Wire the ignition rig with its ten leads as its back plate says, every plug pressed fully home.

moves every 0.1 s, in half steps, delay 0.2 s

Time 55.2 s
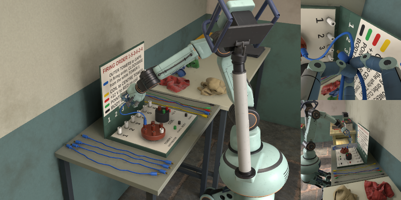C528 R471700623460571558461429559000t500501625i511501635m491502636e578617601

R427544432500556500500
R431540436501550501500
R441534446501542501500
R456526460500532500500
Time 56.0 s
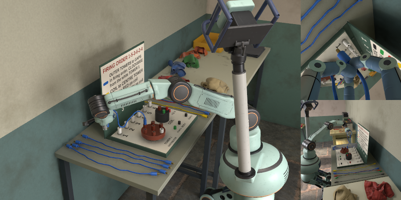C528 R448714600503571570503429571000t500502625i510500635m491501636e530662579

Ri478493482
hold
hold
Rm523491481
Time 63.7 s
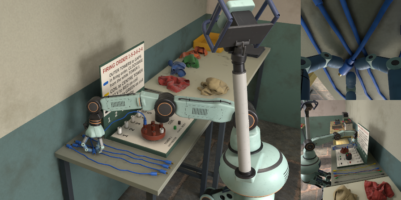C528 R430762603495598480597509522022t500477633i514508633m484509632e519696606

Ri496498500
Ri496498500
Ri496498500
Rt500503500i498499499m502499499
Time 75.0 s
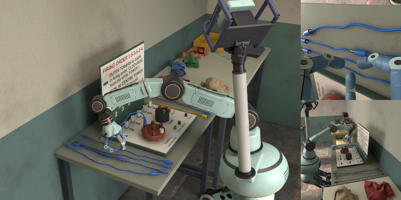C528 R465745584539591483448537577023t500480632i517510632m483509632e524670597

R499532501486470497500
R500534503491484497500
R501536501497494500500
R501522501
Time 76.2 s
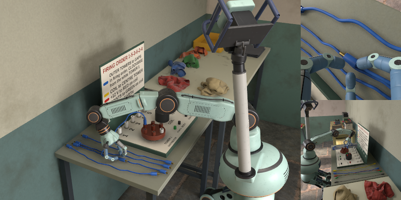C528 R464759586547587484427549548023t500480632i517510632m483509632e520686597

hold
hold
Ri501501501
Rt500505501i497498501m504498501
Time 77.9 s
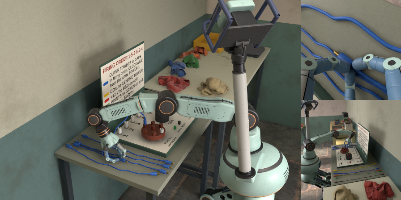C528 R464762586547587484427548548007t500490627i511505633m490504632e519689597

R500504500
hold
Rt500500503i490498493m510497494
hold
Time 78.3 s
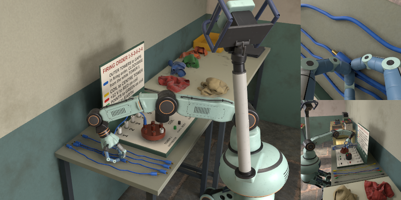C528 R464762586547587484427548548004t500492626i511503632m490503632e519689597

hold
hold
Rt500500502i490497494m510497494
hold
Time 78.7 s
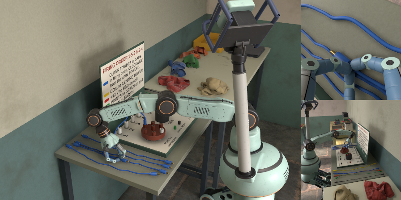C528 R464762586547587484427548548003t500492627i510503632m490503632e519689597

hold
R501484499
R501466499t500504499i485495489m515494489
R507444498500498500500t500506498i483493486m517493486
R516436498499494501500m518493486
R537432494499486507500i482493486
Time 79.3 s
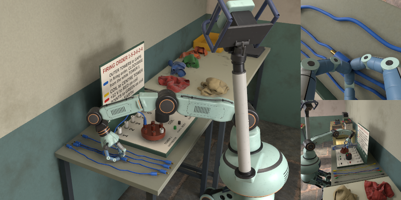C528 R464760586547587484427548548003t500492628i510503633m490503633e520686597

R562438491499478513500t500505498m518492485
R585438487500470517500
R599436484499466518500
R606434486499464518500
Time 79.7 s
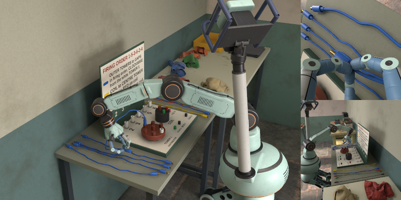C528 R471746585544589487420545540002t500493628i510503633m491503633e527664597

R607434490499462518500
R606438503499462518500
R608442518497460520500
R602452541497462517500
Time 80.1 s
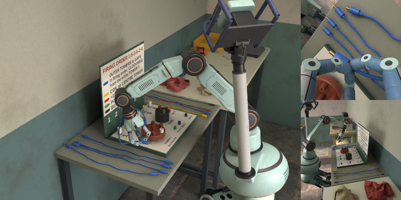C528 R493732582532595497407532517002t500493628i510503634m491503633e550634596

R601460562497464514500
R593468574496466513500
R589470581495466511500
R588472585496466513500
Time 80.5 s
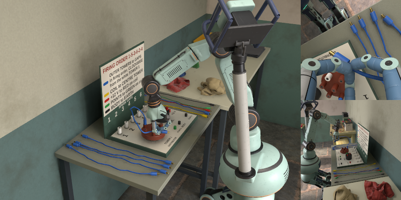C528 R515721591518598502402518489002t500493628i510503634m491503633e579617601

R585474585497468511500
R581478589497470511500
R575480598496472513500
R564484604495478511500
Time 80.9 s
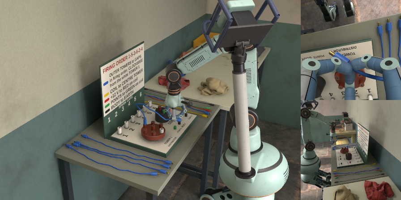C528 R531716606508600501406508467002t500493628i510503634m491503633e606611603

R554488611495482511500
R544494618493486513500
R531496606493490510500
R515498562
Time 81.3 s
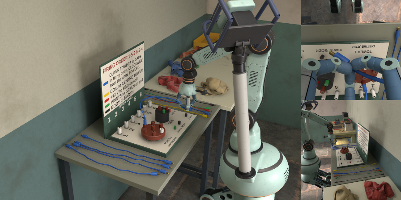C528 R548712629496600496415495448002t500493628i510503634m491503633e617611592

R503500520500500500500
hold
Rt500504499i484494487m516493487
Rt500503500i486495490m514494490
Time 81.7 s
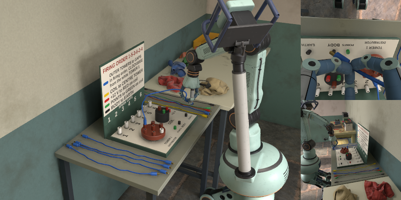C528 R552711643491599492418489444002t500493628i510503634m491503633e610611590

hold
hold
Rm515494489
hold
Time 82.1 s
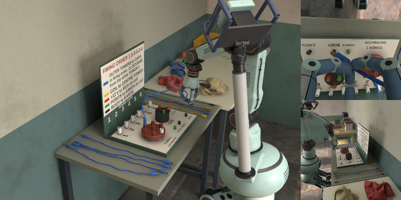C528 R552711643492599493418489444002t500493628i510503634m491503634e610611590

R490502510
R476504522500500503500
R458506540496502507500
R446508559493504513500
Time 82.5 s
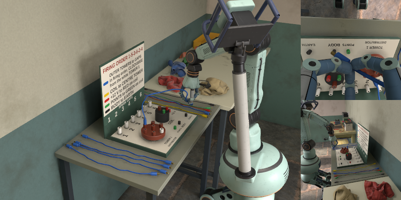C528 R551712644492599493418489444002t500493629i510503634m491503634e609611591

R443510584489504520500
R454508605485504524500t500504498i484494487m516493487
R468504622483506529500t500506497i482493486m517492486
R479502628482506530500t500507496i481492484m519491484
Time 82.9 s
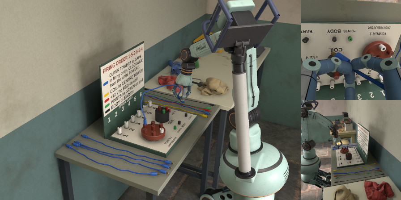C528 R541713656483598488418479447002t500493629i510503634m491503634e598612602

R486502626482506530500
R486502623482506530500
R468500614482506527500
R442502597482506527500
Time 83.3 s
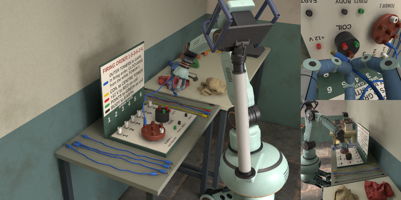C528 R535714679465591477422458453002t500494629i510503634m491503634e587619626

R415502576481506529500t500507496i481492484
R396502561481504529500
R392516551482504527500m520491483
R399536547483506526500
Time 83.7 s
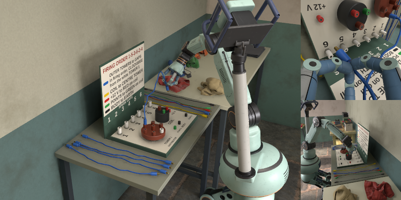C528 R523713703445575465433434465001t500494629i509502634m491503634e582633649

R427554532486504520500
R463566515492504511500
R484564502
R494548500
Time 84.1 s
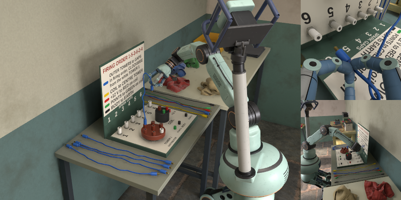C528 R503720713433560457444421476001t500494629i510502634m491503634e575652664

R499530499
R500512500
hold
hold
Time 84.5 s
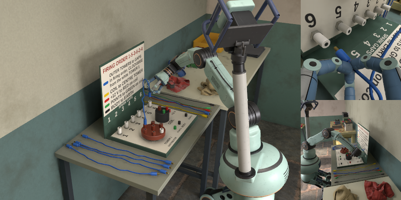C528 R500730714431558457446419477001t500494629i510502634m491503634e573658667

R504506499508500500500
R507510498517500503500
R508510497520500503500
R510510498517500500500
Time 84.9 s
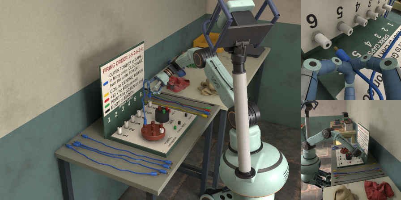C528 R501731714431559459446419476001t500494629i510502634m491503634e573657666

R503510500511500500500
R497508500
R494506500
R494506500
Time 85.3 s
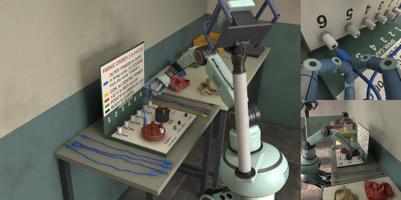C528 R502734714430563466447422466001t500494629i510502634m491503634e574652664

R493506502
R493506502
R497504500
R501504499
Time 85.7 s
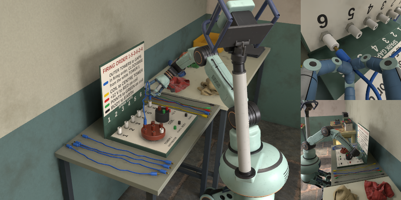C528 R501735714430563466447422466001t500494629i510502634m491503634e573654664

R503504500t500505497i482493486m518492485
R503506500t500504498i484494488m516493487
Rt500505497i482493487m518492486
R501504501t500506496i481492485m519491484
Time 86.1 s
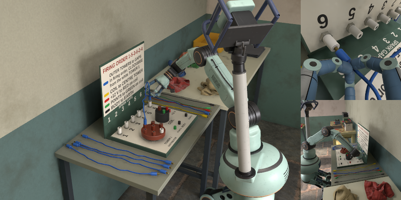C528 R501736714430563467447422466001t500494629i510502634m491503634e573654664

Rt500507496i480492484m520491483
hold
R500504500
R500510500
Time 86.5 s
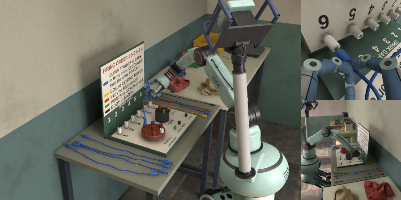C528 R501736714430563467447422466001t500494629i510502634m491503634e573654664

R500516500
R500520500
R500520500t500507495
R500524500i480491483
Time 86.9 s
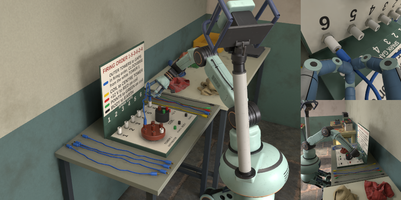C528 R501737714430563466447422466000t500495629i510503634m491503635e573654665

R499524501t500506496
R499522501
R497520500
hold
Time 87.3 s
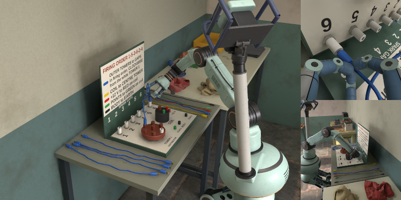C528 R501738714429562467448422465000t500496629i509505634m491505635e573655665

hold
R497502500
R499494499
R499492499
hold
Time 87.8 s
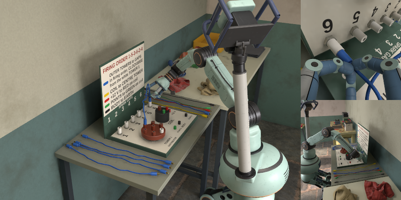C528 R501739714430563467447422466000t500496629i509504634m491505635e572655665

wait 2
R500496500
R500494500
hold
Ri480492483
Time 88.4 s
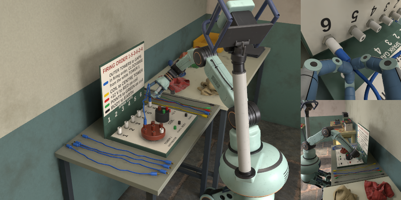C528 R501738714430563466447422466000t500495630i509502634m491502634e572655665

Rt500508494m520491483
hold
Rm520492483
Rt500504496i486495488m514495488
R501496501t500495500i497502495m503502495
Rt500489502i505506498m495506498
Ri507508499m493508499
R500500500i508508501m492507501
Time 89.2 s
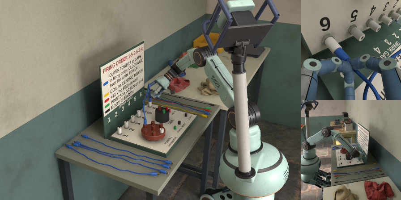C528 R501737714430563466447422466001t500493630i509501634m491501634e573654665

Ri504504501m496503501
R501500501t500495500i504503500m495503500
R511488505
R526474505m497501500
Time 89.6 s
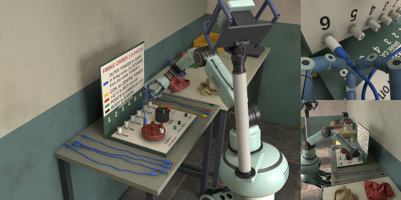C528 R501737714430563467447422466019t500483632i516509632m485509633e573654665

R541462487500500497500
R550458460500500494500
R547464423501502484500
R538478395502502475500
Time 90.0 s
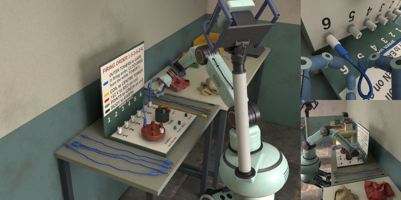C528 R506732714430563467446423466027t500479632i518511632m481511632e575650663

R532484378504504465500
R525490374504504459500
R521492370505506457500
R514494368505506457500
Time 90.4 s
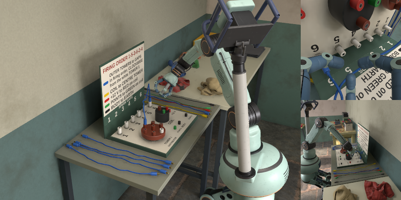C528 R515727693440574470434433466027t500479632i518511632m481510632e579632645

R506496367506506456500
R499500371506506456500
R494502371506508459500
R490502370506508459500
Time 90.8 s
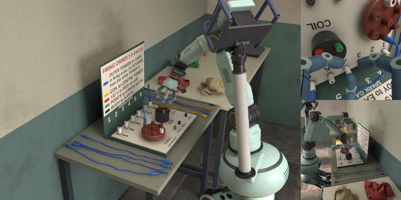C528 R519726665465591476415459468027t500479632i518511632m481510632e582619622

R487504370506508459500
R482506369509508459500
R478506370509510459500
R477508372508510460500
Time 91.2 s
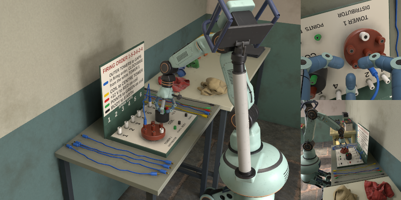C528 R518727637493598483405489472027t500479632i518511632m481510632e584616611

R475510370509510459500
R474510369511510460500
R471514369511510460500
R471520372511510460500
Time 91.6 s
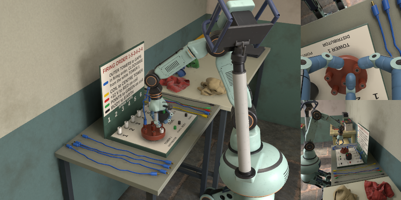C528 R514728610522597491404519479027t500479632i518511632m481510632e573620607

R470532373514510460500
R470542379512508462500
R470558387511508466500
R472570406509506473500
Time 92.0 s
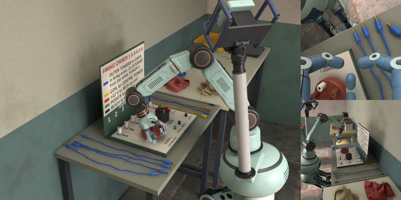C528 R509732583548588499413548489027t500479632i518511632m481510632e552632596

R478576428507504482500
R485576452501502490500
R493562479
R497548494
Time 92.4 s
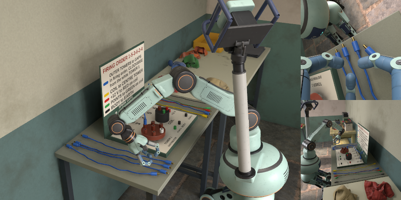C528 R503745562566575504425566497027t500479632i518511632m481510632e534654582

R499526501499502501500
hold
hold
hold
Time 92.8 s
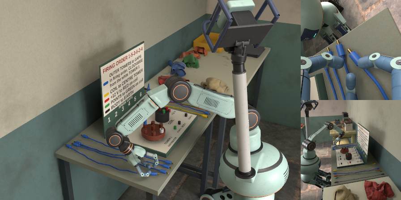C528 R502756560567574503426567497027t500479632i518511632m481510632e530662580

R499514501500498500500
R499528501500496500500
R497532500500496500500
R499528499
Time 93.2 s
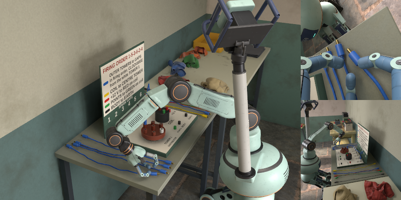C528 R502756560567574503426567497027t500479632i518511632m481510632e529662580

R500516500
hold
R504508501i501503502m500503501
hold
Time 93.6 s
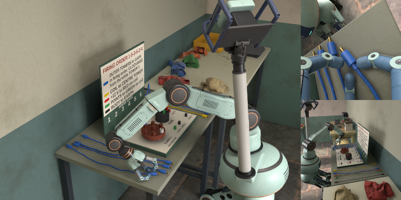C528 R502761560566575504425566496025t500479632i518508631m481508632e528665580

Rt500506500i497501502m504501501
Rt500505500i496500501m504500501
Rt500505501m505500501
Rt500504500i495500500m505499500
